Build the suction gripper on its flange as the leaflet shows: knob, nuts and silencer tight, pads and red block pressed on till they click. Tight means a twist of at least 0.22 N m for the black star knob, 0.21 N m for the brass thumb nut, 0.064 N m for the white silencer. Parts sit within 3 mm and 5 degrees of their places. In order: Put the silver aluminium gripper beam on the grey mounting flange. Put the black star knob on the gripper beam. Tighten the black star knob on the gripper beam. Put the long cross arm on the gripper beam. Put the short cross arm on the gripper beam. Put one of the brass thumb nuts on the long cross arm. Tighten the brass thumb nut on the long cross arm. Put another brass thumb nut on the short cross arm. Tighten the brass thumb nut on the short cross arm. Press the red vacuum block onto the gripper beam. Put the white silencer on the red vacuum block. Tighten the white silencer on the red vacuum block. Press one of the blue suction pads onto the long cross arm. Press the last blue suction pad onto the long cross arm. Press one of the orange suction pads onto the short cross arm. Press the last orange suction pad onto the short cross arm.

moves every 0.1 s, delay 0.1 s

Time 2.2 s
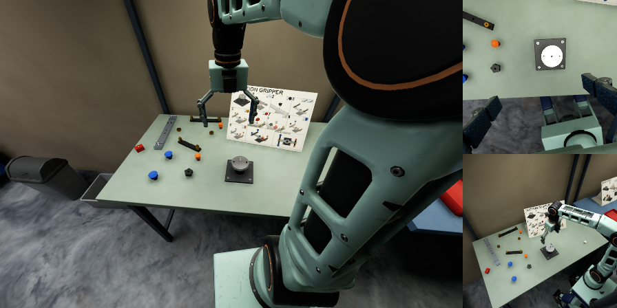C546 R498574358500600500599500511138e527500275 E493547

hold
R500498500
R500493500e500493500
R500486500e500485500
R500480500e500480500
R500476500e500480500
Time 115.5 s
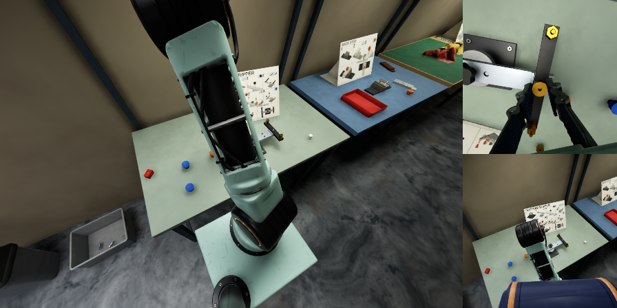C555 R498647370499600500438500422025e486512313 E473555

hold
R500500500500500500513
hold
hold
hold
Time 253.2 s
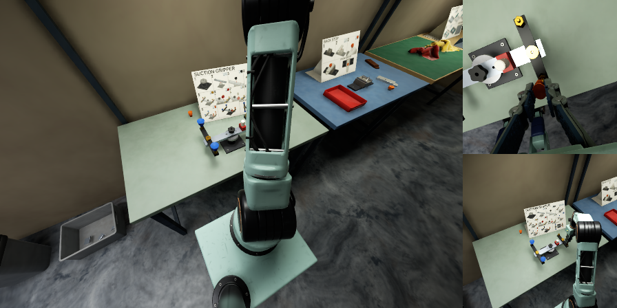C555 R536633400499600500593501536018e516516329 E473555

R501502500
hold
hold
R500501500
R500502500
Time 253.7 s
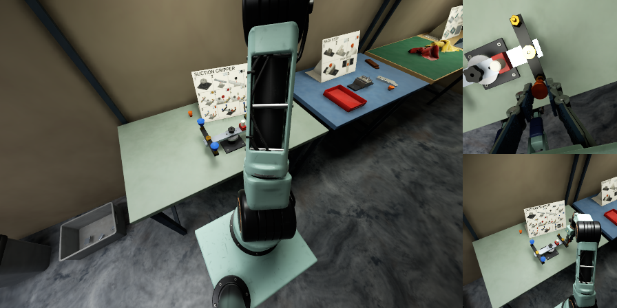C555 R537635401500600500593500536025e516517330 E473555

R500503500
R500504500
R500505500
R500505500
R500505500
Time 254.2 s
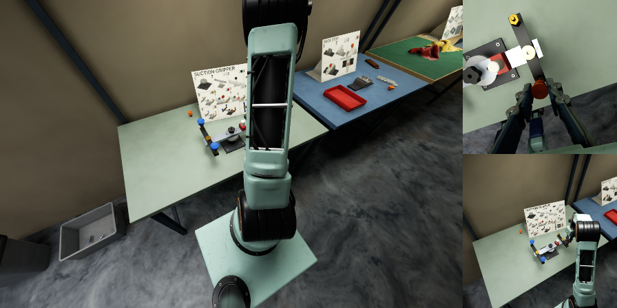C555 R537637401500600500593500536026e516518331 E473555

R500506500
R500506500
R500506500
R500504500
R500503500
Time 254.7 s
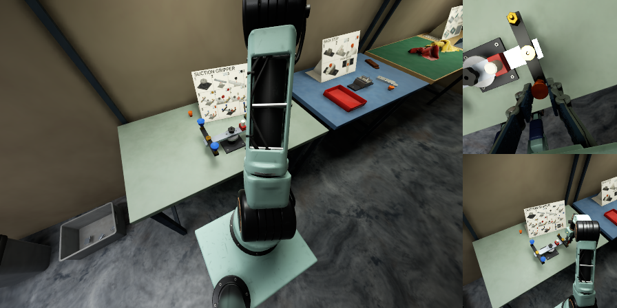C555 R537639401500600501593500536026e516519332 E473555

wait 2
R500505500
R500506500
R500508500
R500511500
R500512500
R500514500
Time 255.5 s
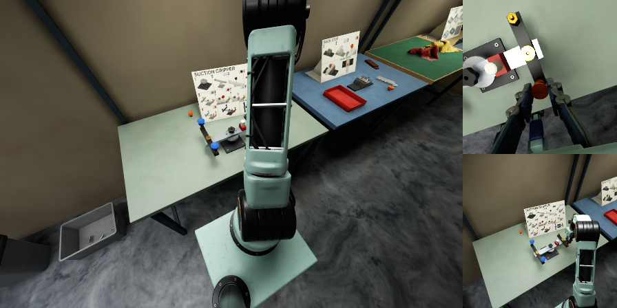C555 R537640401500600501593500536026e517519333 E473555

hold
hold
R500509500
R500505500
R500501500
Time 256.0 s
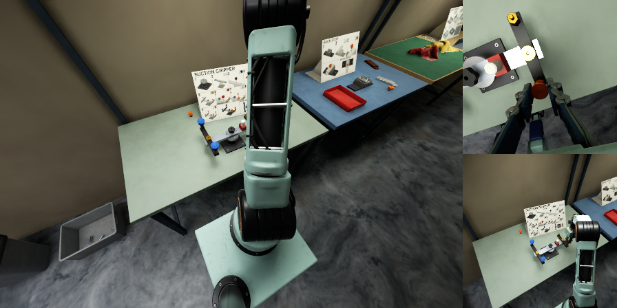C555 R537640401500600501593500536026e517519333 E473555

R500498500
R500497500
hold
hold
R500497500500501500517
hold
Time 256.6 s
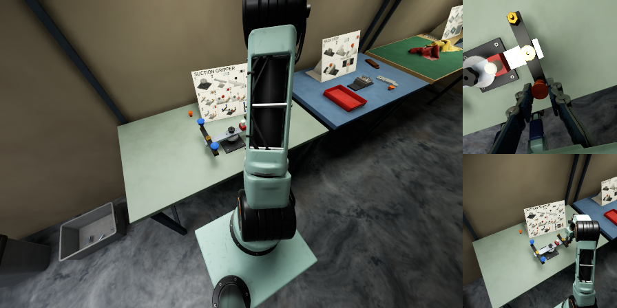C555 R537640400500600500593500536026e516519332 E473555

R500497500500500500500
hold
hold
hold
hold
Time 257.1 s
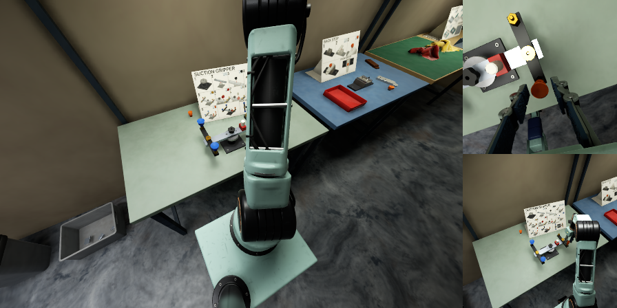C555 R537639401500600500594500535044e516518332 E473555

hold
B504500500
B516500500
B531500500
B544500500
B552501500
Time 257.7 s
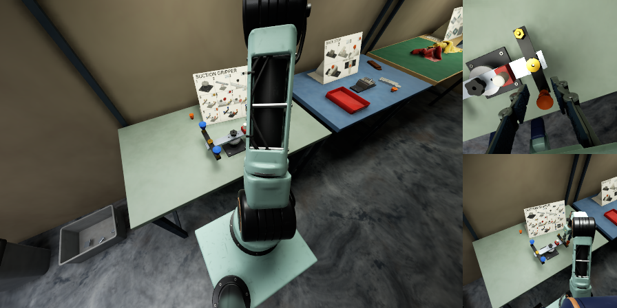C555 R537639401500600501594500535044e517518330 E473555

B555501501
B551500501
B542500500
B529500500
B513500500
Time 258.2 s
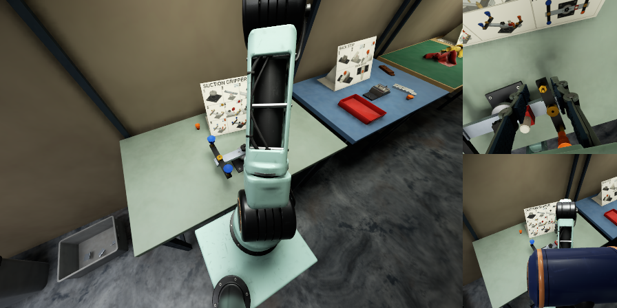C555 R537639400500600500594500535044e517519330 E473555

hold
hold
hold
hold
hold
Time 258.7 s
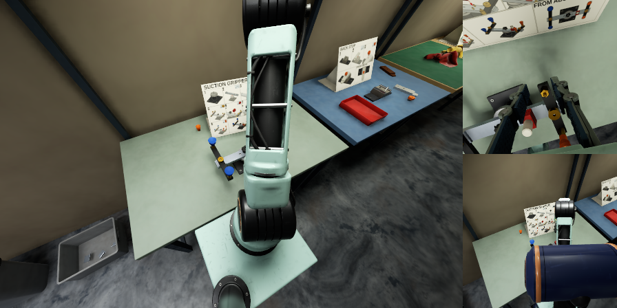C555 R537639401500600500594500535044e516518332 E473555

hold
R496500500500498500500
R489500499500496500500
R480500498500493500500
R471500497500490500500
R461500497500487500500
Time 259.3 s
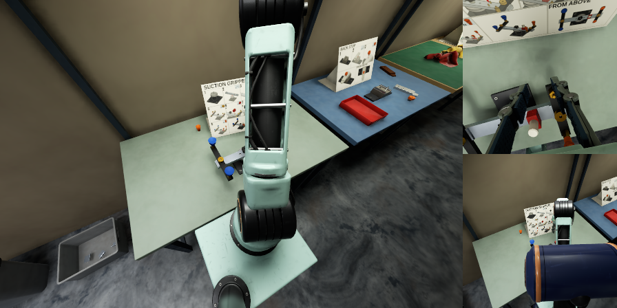C555 R531639400500600500590500543044e515518331 E473555

R452500496500484500506
R447500497500484500500
R447500498500484500500
R446500499500484500500
R446500500500484500500
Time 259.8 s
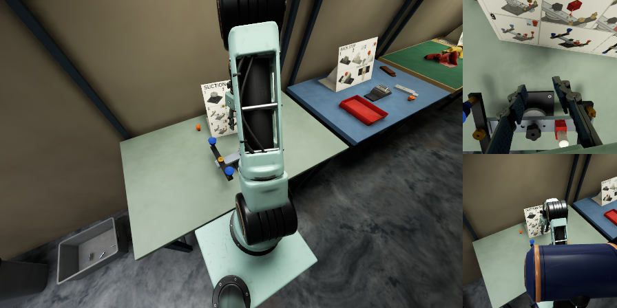C555 R504639399500600501574499567050e506516328 E473555

R445500503500484500500
R446500505500484500500
R447500508500485500500
R447502511500484501500
R448507515500484501500
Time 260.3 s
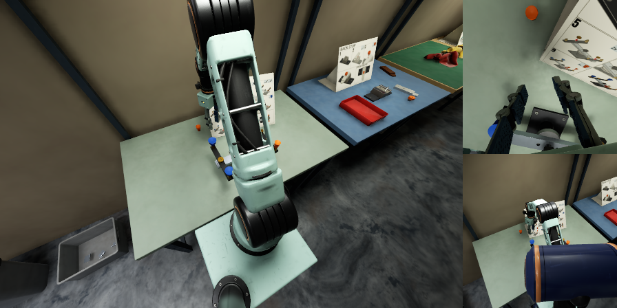C555 R473639401501600500550499587050e495520330 E473555

R452514521500484500500
R457524528500484500500
R465531534501485501500
R476534534501486501500
R487530531501488501500
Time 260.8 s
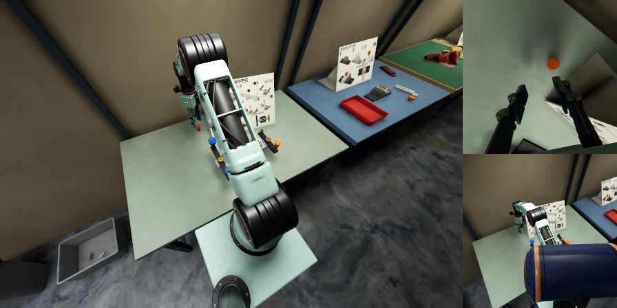C555 R450650415501600500522500598050e484540342 E473555

R495521522501492501500
R499513514501495501500
R501506507
hold
hold
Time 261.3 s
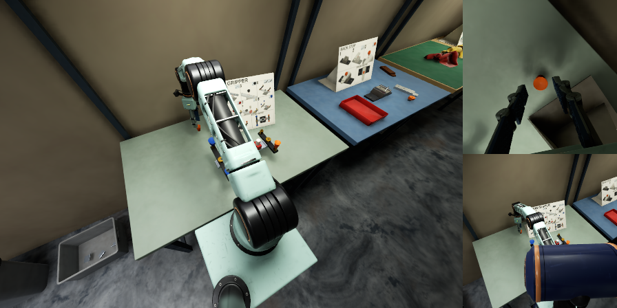C555 R447659424501600500510500599050e482556350 E473555

hold
hold
R500500500
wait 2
R501502499
R502506499
R502510500
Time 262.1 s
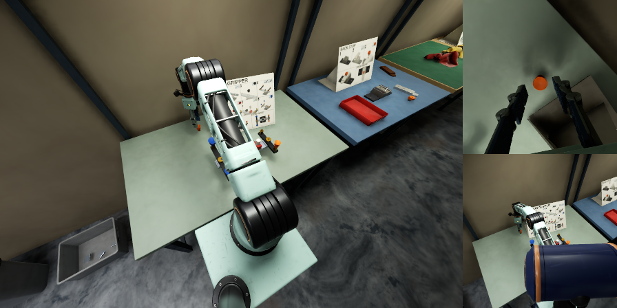C555 R448659424501600500511499599050e482556350 E473555

R501514500
R500515500
R500515500
R500513500
R500510500
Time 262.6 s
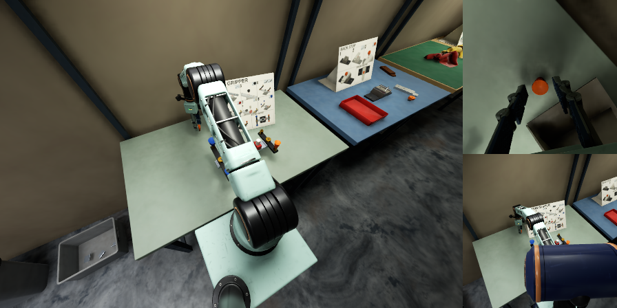C555 R448666424501600500511500599050e482559352 E473555

R500505500
R500503500
hold
R500500500500500500460
R500500500500500500460
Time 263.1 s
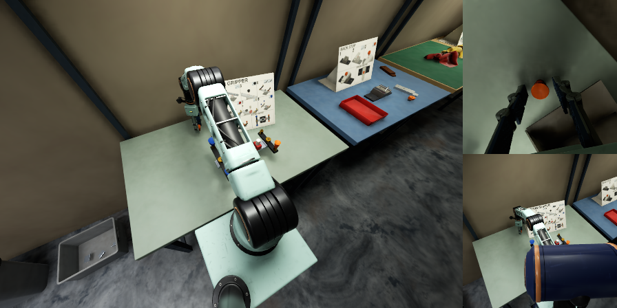C555 R448669424501600500511500599050e482561352 E473555

R500500500500500500460
R500500500500500500462
hold
hold
hold
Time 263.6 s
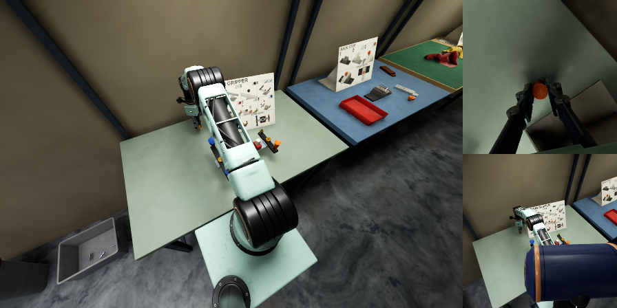C555 R448669424501600500511500599023e482561352 E473555

hold
hold
hold
R501496495500501500500
R503490489500504500500
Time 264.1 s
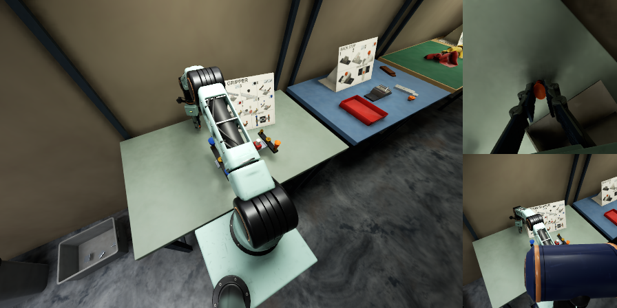C555 R448669424501600500511500599018e482561352 E473555

R507479481500508500500
R513471473500511500500
R523463467500513500500e508446473
R533460465499515500500
R542458469498516499500
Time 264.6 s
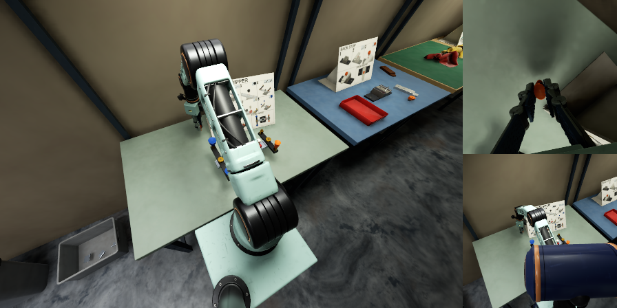C555 R455657412500600502527498596017e485540343 E473555

R548459474498517499500
R551464479498517500500
R554470484499517499500
R554480488499516499500
R554489491499516499500
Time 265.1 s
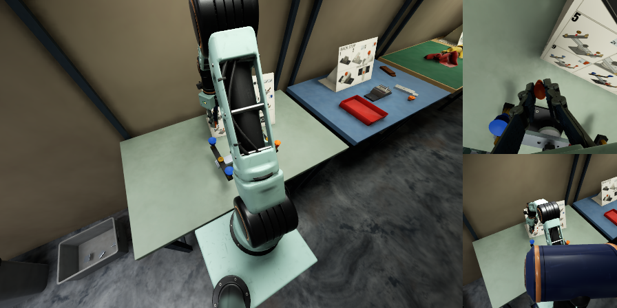C555 R481636398500600502556499583017e498517327 E473555

R556495494499516500500
R557498495499517500500
R556500497499517500500
R555500498499517499500
R554500500500516499500
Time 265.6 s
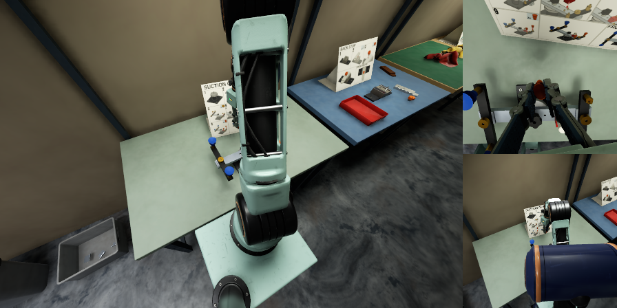C555 R511633395499600500579500561017e509512323 E473555

R552500500500516499500
R544500501500514500500
R535501501500512500500
R523503501500509499500
R513505501500505499500
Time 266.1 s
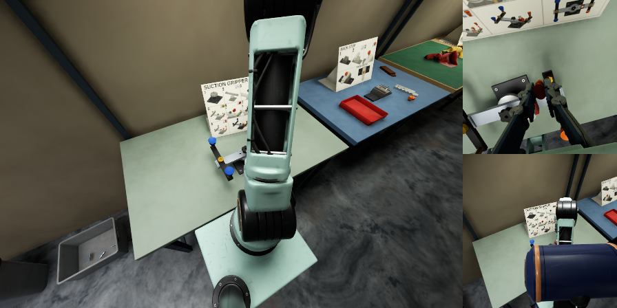C555 R537633394500600500593500537017e517514325 E473555

R506504500500502499500
R502501500
hold
R500500500
hold
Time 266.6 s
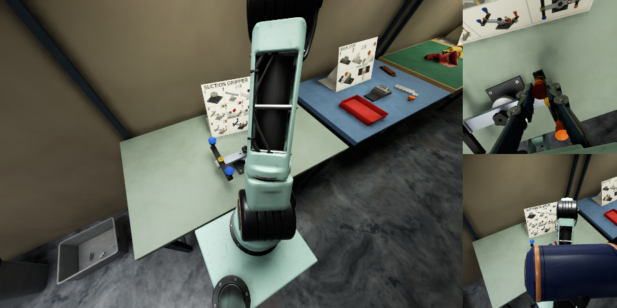C555 R541635395501600500595500533023e517514327 E473555

R500501500
hold
R499503501
R500504500
R500505500
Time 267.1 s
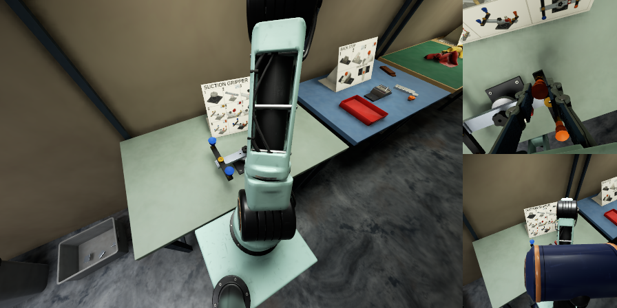C555 R540635395501600500595499533026e517515327 E473555

R500505500
R500505500
R500506500
R500506500
R500505500
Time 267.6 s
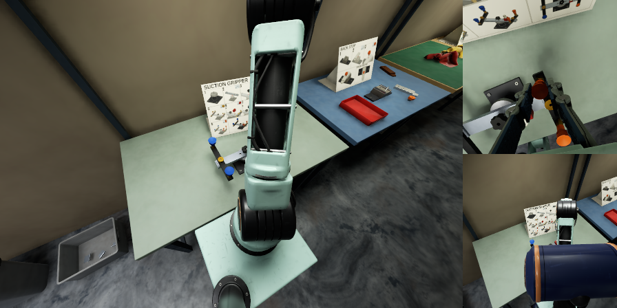C555 R540638395501600500595499533027e518516329 E473555

R500504500
hold
hold
R500505500500500500500
R500506500
R500509500
